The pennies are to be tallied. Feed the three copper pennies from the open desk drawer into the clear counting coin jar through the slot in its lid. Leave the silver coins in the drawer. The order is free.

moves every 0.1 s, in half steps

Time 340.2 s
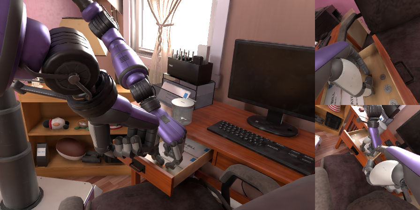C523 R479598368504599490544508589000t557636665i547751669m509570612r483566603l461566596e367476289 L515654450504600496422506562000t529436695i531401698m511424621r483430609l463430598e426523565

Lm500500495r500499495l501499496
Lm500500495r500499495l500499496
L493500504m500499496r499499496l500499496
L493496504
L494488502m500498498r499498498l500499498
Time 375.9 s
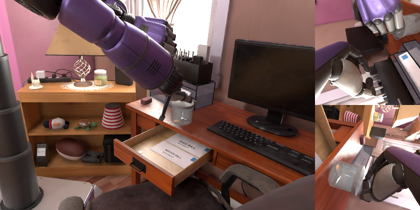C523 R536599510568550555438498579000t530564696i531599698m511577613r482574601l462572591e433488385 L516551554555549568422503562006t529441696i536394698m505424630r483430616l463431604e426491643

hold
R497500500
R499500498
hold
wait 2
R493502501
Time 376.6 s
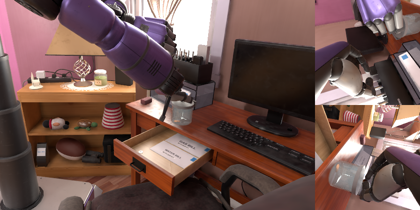C523 R536599510567550555438497579000t530564696i531599698m511577613r482574601l462572591e433488385 L516551554555548568422503562006t529441696i536394698m505424630r483430616l463431604e426491643

R493504501
R493506501
R494504499
R494504499
R494504499
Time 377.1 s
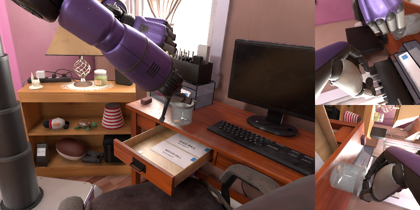C523 R536601510567550555438497579000t530564696i531599698m511577613r482574601l462572591e432489386 L516551554555549568422503562006t529441696i536394698m505424630r483430616l463431604e426491643

hold
R493500498
hold
R496500498
hold
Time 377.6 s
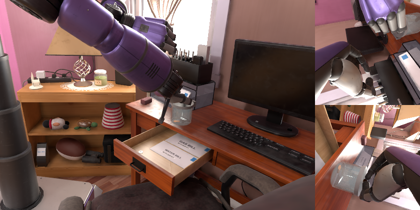C523 R536601510568550555438497579000t529564696i531599698m511577613r482574601l462572591e432490386 L516551554555548568422503562006t529441696i536394698m505424630r483430616l463431604e426491643

hold
R494496499
R496492501502500496500t500504499
R497494503505500493500
R497500503507500489500
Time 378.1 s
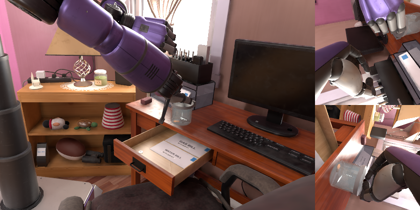C523 R536601511568547556438498578000t529564696i531599698m511577613r482574601l462572591e432491386 L516551554555549568422503562006t529441696i536394698m505424630r483430616l463431604e426491643

R497500500
hold
hold
hold
R496498498
R495498497
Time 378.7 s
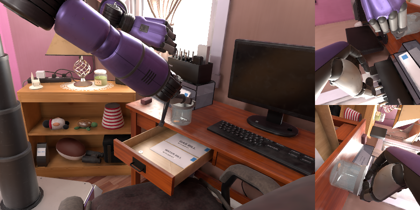C523 R536601511570544556438498578000t529564696i531599698m511577613r482574601l462572591e430493385 L516551554555549568422503562006t529441696i536394698m505424630r483430616l463431604e426491643

R495500497
R493500498
R493502498
hold
R496500498
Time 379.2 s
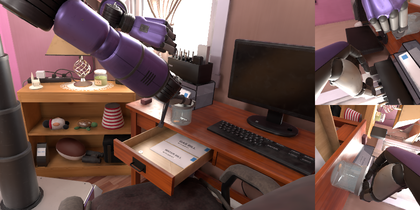C523 R536602510570544556438498578000t529564696i531599698m511577613r482574601l462572591e430494385 L516551554555549568422503562006t529441696i536394698m505424630r483430616l463431604e426491643

R494500499
R494500499
hold
Rt500503499i501497499m500500501r500500501
Rt500502499m500500503r500499502l501499502
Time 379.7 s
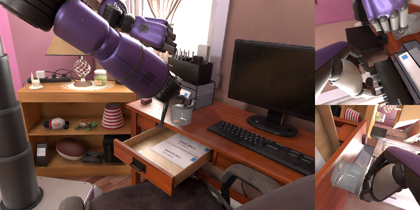C523 R536602510570544556438498578000t529564696i531599698m511577613r482574601l462572591e430494385 L516551554555549568422503562006t529441696i536394698m505424630r483430616l463431604e426491643

Rm500500504r500499503l501499503
Rt500503499i500497499m500500504r500499503l501499503
R493500498r500500502
hold
hold
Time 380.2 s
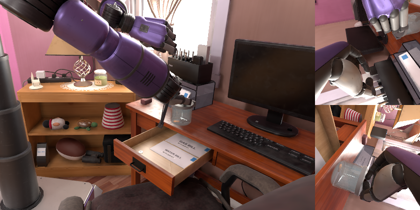C523 R535602510570544556438498579000t528564696i531599699m512577617r483573605l462571595e430494384 L516551554555548568422503562006t529441696i536394698m505424630r483430616l463431604e426491643

Rm500500502r500500501l501500501
hold
Rt501502499m500500501
Rt500501500i500499500m500500499r500500499l500500499
Rt500499500i500501500
Rt500498500i500502500
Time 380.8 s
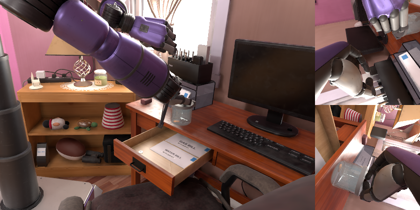C523 R535602510570544556438498578000t528564696i531599699m512577618r483573605l462571595e430494384 L516551554555548568422503562006t529441696i536394698m505424630r483430616l463431604e426491643

Rt500496500i500504500
Rt500495500i499505500
Ri499507500m500500504r500499503l500500503
Rt501498500i499506500l500500505
Ri499504499m499500504r500499503
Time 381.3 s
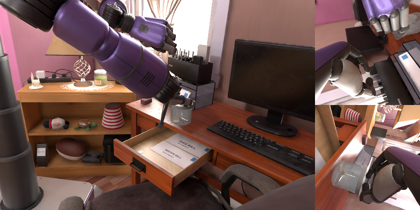C523 R535602510570544556438498578006t528559696i530606699m512577621r483572607l462570598e430494385 L516551554555548568422503562006t529441696i536394698m505424630r483430616l463431604e426491643

Ri500500499m499500504r500500504l501500503
Rt502500500m499500504l501500503
Ri500498500m500500504r500500504
R497498500m500500504r500500504l500499502
Rm500500504l501499501 Lm499500500
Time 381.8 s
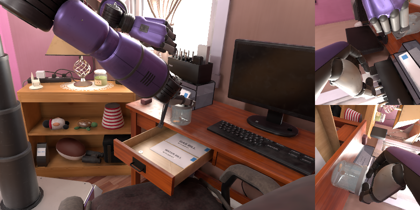C523 R536602510570544556438498578007t529559695i530607698m511576627r483571613l462570602e430494385 L516551554555548568422503562006t529441696i536394698m505424630r483430616l463431604e426491643

R496496498m500500503r500499502l501499501
R496492498l501499501 Li501500500
R497486500t501500500
R496476501
R496470501t499500500
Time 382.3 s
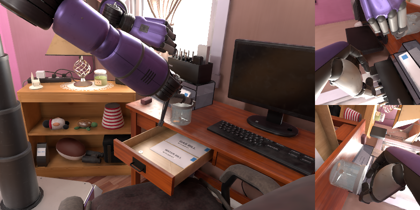C523 R536599510570544556438499579006t530559696i530607698m511576629r483570615l463569604e430492382 L516551554555548568422503562006t529441696i537394698m504424630r483430616l463431604e426491643

R496478501 Li499500500
hold
hold
Ri501499500m499501501
R495496497
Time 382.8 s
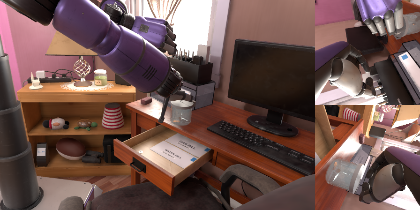C523 R536597510570544556438498578006t529559696i530607698m511576629r483570615l463569604e431491381 L516551554555549568422503562006t529441696i536394698m504424630r483430616l463431604e426491643

R488494492501504502500
R481490487503508503500
R468482474504514507500
R455478462505520512500
R451478450506526516500
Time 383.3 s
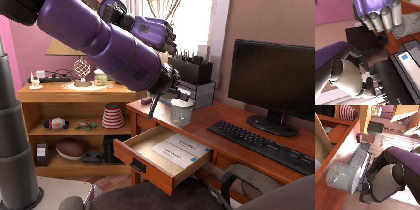C523 R532594505573547550446495584006t529559696i531606698m510576630r483570615l463569604e428490365 L516551554555549568422503562006t529441696i536394698m504424630r483430616l463431604e426491643

R450488446508526516500
R456500443510526518500
R463510443511528517500
R467512442511528517500
R464514441511528517500
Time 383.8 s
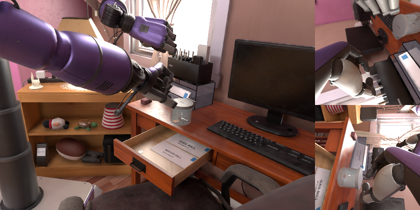C523 R520594487575559529477482596006t529559696i531606698m510576630r483570615l463569604e412501344 L516551554555549568422503562006t529441696i536394698m504424630r483430616l463431604e426491643

R467512442511528517500
R466514443510530515500
R468514443510530515500
R467516442508530516500e415570495
R470518436507530518500e425558497
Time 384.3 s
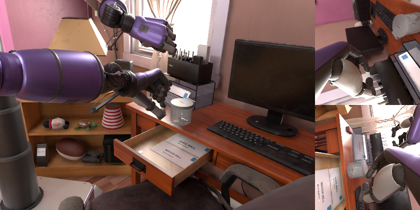C523 R511598469568571515508472596006t529559696i531606698m510576630r483570615l463569604e388518334 L516551554555549568422503562006t529441696i536394698m504424630r483430616l463431604e426491643

R468522433504528517500e442538493
R471526428501524520500e469512487 Li500501500m499500500
R470534423498522525500e492490481
R472538419496520529500e511472475
R472538416496518532500e524462472
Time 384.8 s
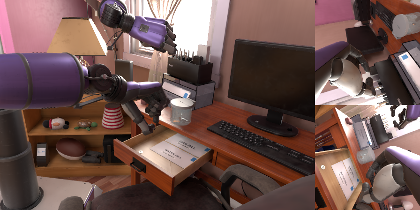C523 R502607447552586501536477590006t529559696i531606698m510576630r483570615l463569604e376521326 L516551554555548568422503562006t529441696i537395698m503424630r483430616l463431604e426491643

R472540416496518532500e532456473
R473540414496518532500e535454476
R473542414497518534500e536456481 Li501500500
R474540415497516534500
R474542415495516535500
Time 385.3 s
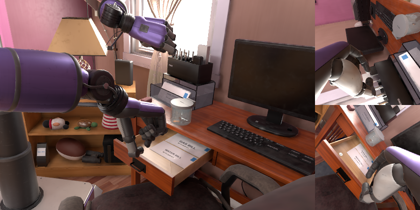C523 R493620423523597493555493583006t529559696i531606698m510576630r483570615l463569604e378510317 L516551554555549568422503562006t529441696i538395698m503424630r483430616l463431604e426491643

R476544418494518534500 Li499500500
R478552430496516529500
R481560446495514525500 Lr499500500
R486568465495512519500m499500500
R489574481494510515500
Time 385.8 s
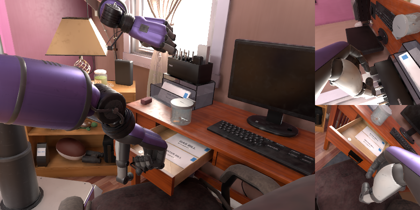C523 R486636405495599489565511575006t529559696i531606698m510576630r483570615l463569604e382508317 L516551554555549568422503562006t529441696i537395698m503424630r482430616l463431604e426491643

R491574489493508511500
R496564498495506507500
R502544506496504501500i500499500
R510526512496502498500
R517510520497502497500 Lr501499500
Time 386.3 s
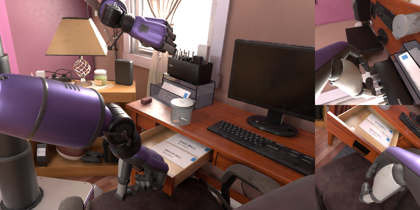C523 R485651405486598487567520571006t529559696i532606698m510576630r483570615l463569604e387513328 L516551554555549568422503562006t529441696i537395698m503424630r482430616l463431604e426491643

R520500525i501500500m499500500
R522496526
R524496529
R524498529m499500500 Lr499500500
R523496528i499500500e538504549
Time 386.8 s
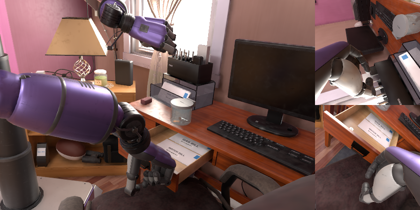C523 R492652412486598487568519571006t529559696i533605698m509576630r483570615l463569604e393515336 L516551554555549568422503562006t529441696i537394698m503424630r483430616l463431604e426491643

R518496524
R514496520
R509496514
R505496509i501500500
R504496507i502500500
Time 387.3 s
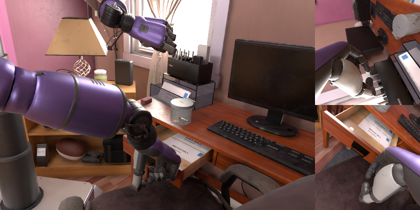C523 R497652416486598486568519571006t529559696i533605698m508576629r483570615l463569604e397515340 L516551554555549568422503562006t529441696i537394698m503424630r482430616l463431604e426491643

R501498504m499500501
R500498503
hold
Ri499501500
Ri498501500
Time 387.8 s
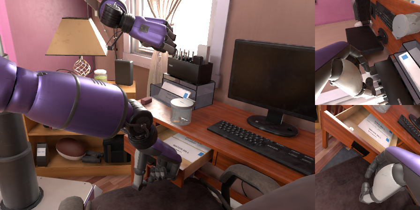C523 R497652417487598486568519571006t529559696i534606698m507576630r483570615l463569604e397515341 L516551554555548568422503562006t529441696i537394698m503424630r482430616l463431604e426491643

R494496499m501500500
R491494495i498500500
R484492487i500499500
R475482476i502499500m499500500
R468470467
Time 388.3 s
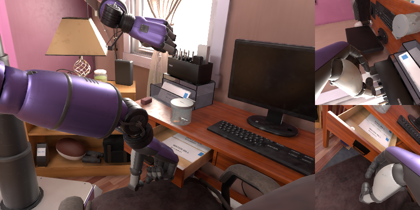C523 R494649413488598486568519571006t529559696i534606698m508576630r483570615l463569604e394514336 L516551554555548568422503562006t529441696i537394698m503424630r482430616l463431604e426491643

R468448467
R470430473
R479420481e509464470
R486422486m501500500
R492440491i499500500
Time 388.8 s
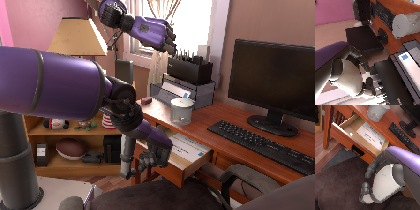C523 R488630407490599487569517571006t529559696i534605698m508576630r483570615l463569604e387506320 L516551554555548568422503562006t529441696i537394698m503424630r482430616l463431604e426491643

R493464495
R496484498
R499492498
Ri499500500m501500500 Li501500500
hold
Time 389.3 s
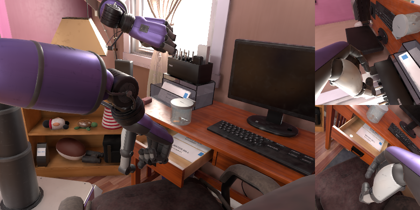C523 R488627407487598486568519571006t529559696i533606698m509576630r483570615l463569604e388504319 L516551554555548568422503562006t529441696i538394698m503424630r482430616l463431604e426491643

hold
Li499500500
hold
Ri499500500
Rm501500500
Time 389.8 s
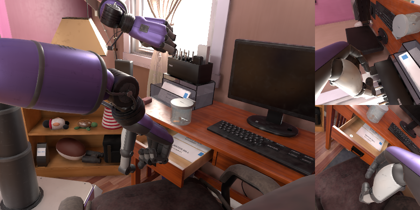C523 R488627407487598486568519571006t529559696i532606698m510576630r483570615l463569604e388504319 L516551554555548568422503562006t529441696i537394698m503424630r482430616l463431604e426491643

Ri499500500
Ri499500500
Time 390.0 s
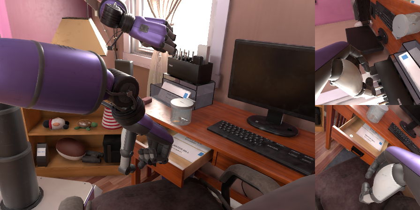C523 R488627407487598486568519571006t529559696i532606698m510576630r483570615l463569604e388504319 L516551554555548568422503562006t529441696i537394698m503424630r482430616l463431604e426491643

hold
Ri499500500
hold
hold
hold
hold
hold
hold
hold
hold
hold
hold
hold
hold
Ri500500499
Rm499501500 Li499500500
hold
Rm499500500
Ri501500500
hold
Rm499500500
hold
hold
Ri501500500m499500500
hold
hold
Li500500499
Lm499500500
hold
hold
hold
hold
Li500501500
hold
hold
hold
hold
hold
hold
hold
hold
Ri499500500
hold
hold
hold
hold
hold
Ri501500500 Lm500500501
hold
hold
hold
Ri499500500 Lr499500500
hold
hold
hold
hold
hold
hold
hold
hold
Lr501500500
hold
hold
Lm501499500
hold
hold
hold
Ri501500500
hold
hold
Ri499500500 Li499500500
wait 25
Li500501500
hold
hold
hold
hold
hold
hold
hold
hold
hold
hold
hold
hold
hold
hold
hold
hold
hold
hold
hold
Ri501500500
hold
hold
Ri499500500
hold
hold
Lm501500500
Li499501500
hold
Li499500500
done
